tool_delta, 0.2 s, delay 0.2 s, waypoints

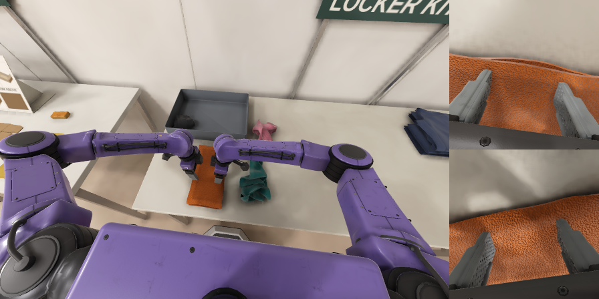R -23 629 283, -14 99 2, -15 0 -99, 76. L -124 629 298, 14 99 -2, 14 0 99, 76. Base. Head 7 57. Camera 1485, 0 84 54, 100 0 0

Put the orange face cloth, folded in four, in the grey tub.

R502499517500501502500 L502500517500500501500 B500500500 E496499
